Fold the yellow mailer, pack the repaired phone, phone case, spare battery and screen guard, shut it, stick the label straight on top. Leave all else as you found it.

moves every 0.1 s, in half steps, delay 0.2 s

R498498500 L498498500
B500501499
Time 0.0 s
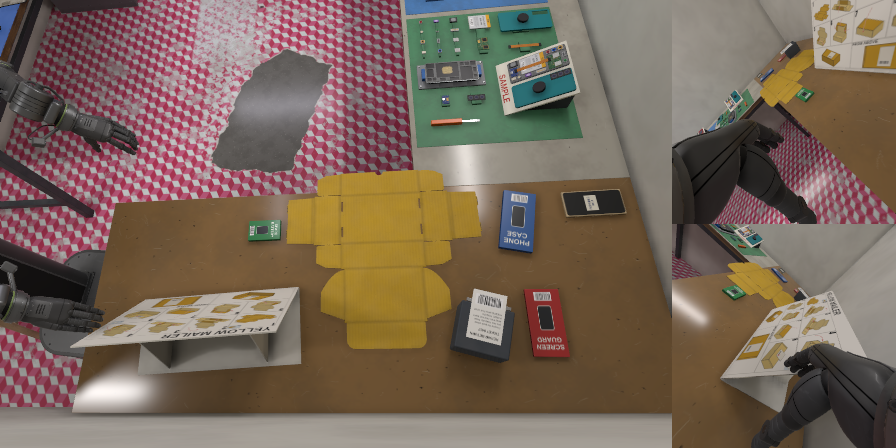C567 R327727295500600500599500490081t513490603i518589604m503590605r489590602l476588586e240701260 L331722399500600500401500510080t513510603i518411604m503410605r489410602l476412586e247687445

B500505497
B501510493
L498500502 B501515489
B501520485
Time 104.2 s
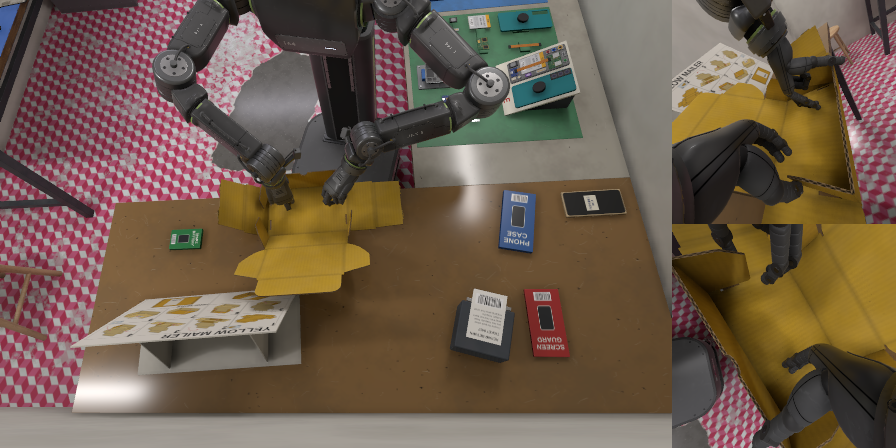C567 R434762386479578559524563426081t513492604i520586605m505586605r492534555l482533550e383689424 L471757375499600499579501561032t513483605i520439605m505438605r492466556l482467550e562709412

Ri501510495 L447504536493500485500
Ri501511495 L463504529495500490500
Ri501511494 L483502515t501499500
Rt500502501i501512494m501519496 L509498487500500504500
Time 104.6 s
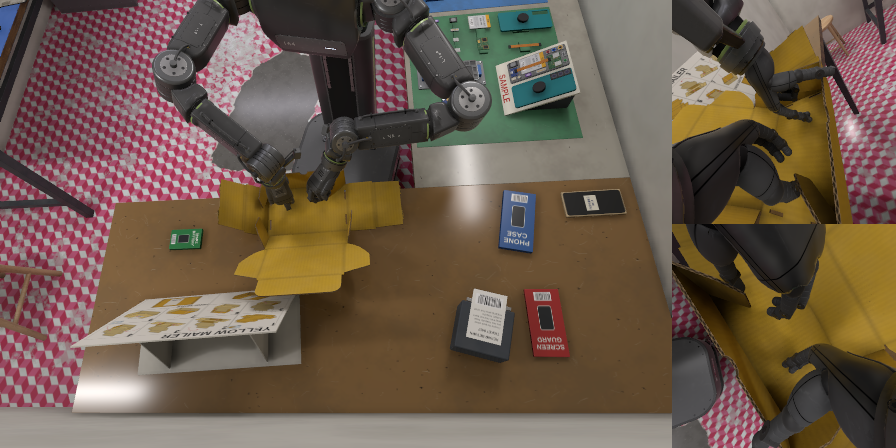C567 R434762386479578559524563426081t513491604i520586605m506586605r492534555l482533550e383689424 L461758380508600496579495561031t512482604i520439605m505438605r492466556l482467550e550712405

Ri501512494m501519496 L533494467503500512500t501500500
Ri501512494 L554492458504500518500
Rt500502500i501507497m500511498 L569490464504500522500
R497518506t500506501i500498500m500499500r500500499l501500499 L582490481508502529500
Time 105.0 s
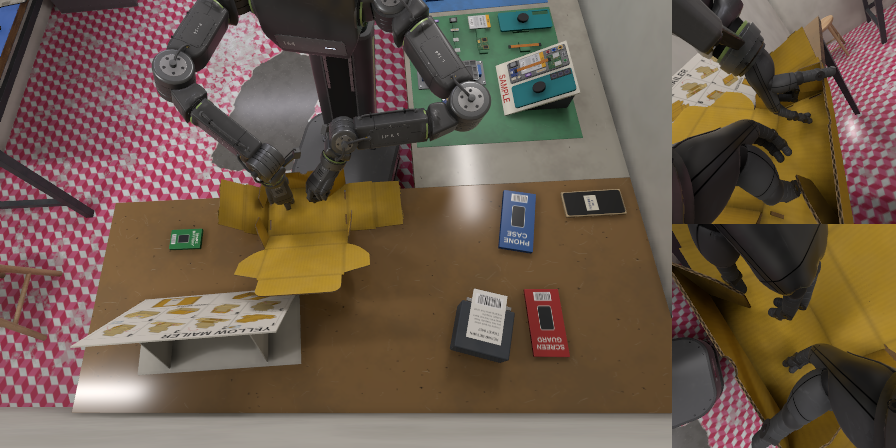C567 R434762386480578559524562426081t513491604i520588605m505587605r492534555l482533550e383689424 L463757378506600497580498561031t513482604i520439605m505438605r492466556l482467550e552712406

Rt500511503i500494502m500495501r500500497l501500498 L591488496509502533500t500503500i500497500m500498500
Rt500508502i500496501 L586468503509508531500t500509500i500491500m500492500
Rt500506502i500499500m500499500l500500498 L576452503508514527500t500514500i500487500m500487500
Rt500504501i500501500m500501500r500500498l500500498 L561456489510524529500i500489500
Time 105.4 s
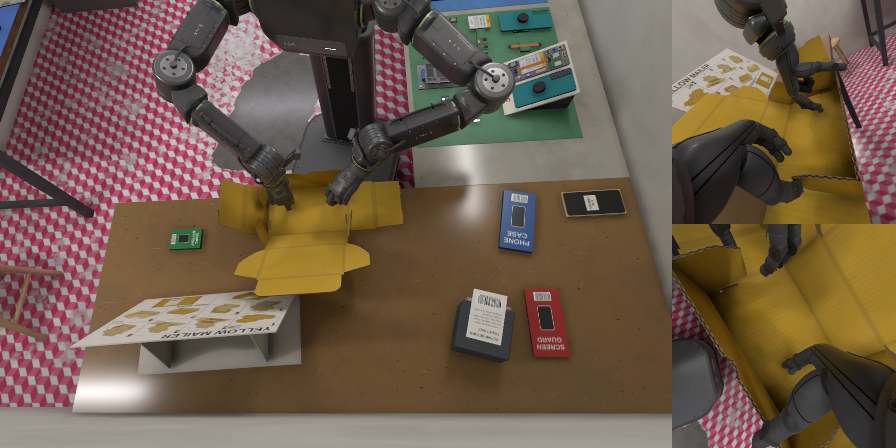C567 R434762385480578559525562426079t513492604i520584606m505583606r492534554l482533549e383689424 L476756375489599501580508560034t513484604i520437605m505437605r492466556l482467550e566709416

Rt500503501m500503500 L550474474511532535500
Rt500502501i501504499r500501499l500501499 L545494462510538541500
Rl500501500 L540502459508538543500m500499500
Rt500501500m500503499r500501501l500500501 L527502470505528533500
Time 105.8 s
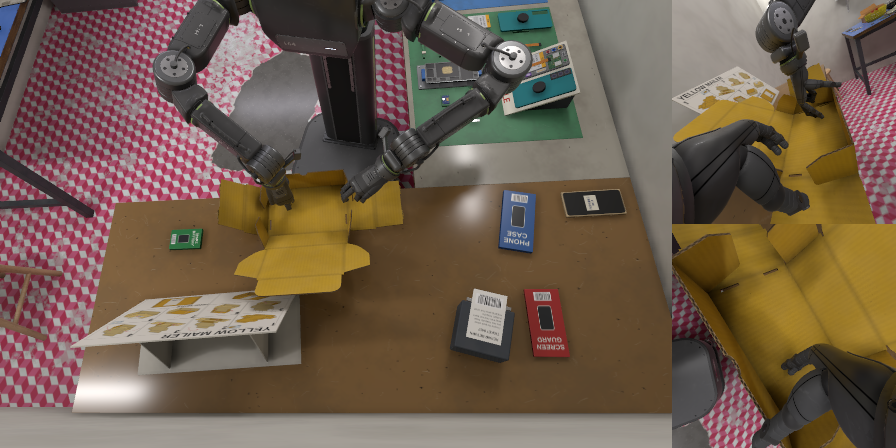C567 R434763386480578559525563426079t513491604i519583606m505583606r492534552l482533546e383690424 L486750373473596509585519549058t513496604i520425605m505425605r492466556l482467550e575704425

Rr500500501 L511500485
Ri501504499r500500501l500500501 L500498496499506508500
Rr500500501l500500501
L498500502
